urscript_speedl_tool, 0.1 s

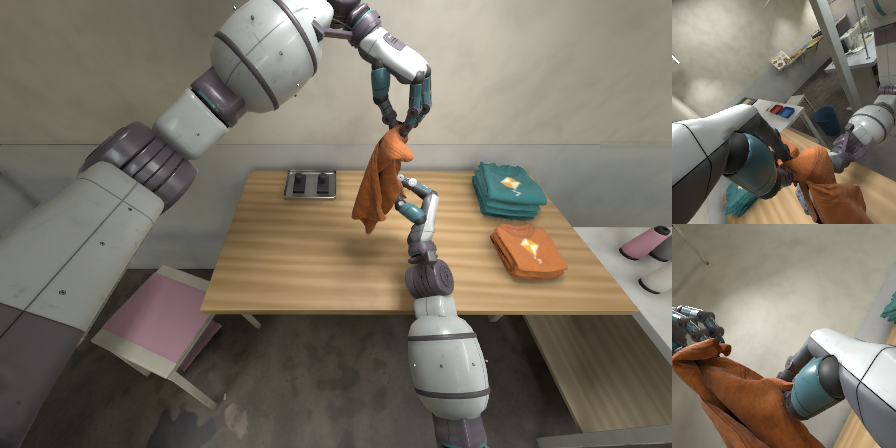R 145 422 522, -69 -26 68, 73 -26 64, 0, tips 22 49 153, 33 63 155, 7 61 155. L 131 264 513, 16 98 -8, -88 18 44, 0, tips 22 -49 152, 31 -71 155, 6 -67 153. Base. Head 0 48. Camera 673, 0 74 67, 100 0 0

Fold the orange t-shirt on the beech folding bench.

speedl(in_tool([-0.001, -0.003, -0.003, 0.00, 0.00, 0.00]), a=5) # right
rq_move(255) # right
set_thumb([0.000, 0.000, 0.000]) # right
set_index([0.000, 0.000, 0.000]) # right
set_middle([0.000, 0.000, 0.000]) # right
speedl(in_tool([0.000, 0.000, 0.000, 0.00, 0.00, 0.00]), a=5) # left
rq_move(255) # left
set_thumb([0.000, 0.000, 0.000]) # left
set_index([0.000, 0.000, 0.000]) # left
set_middle([0.000, 0.000, 0.000]) # left
set_base([0.000, 0.000, 0.00])
set_head([0.00, 0.00])
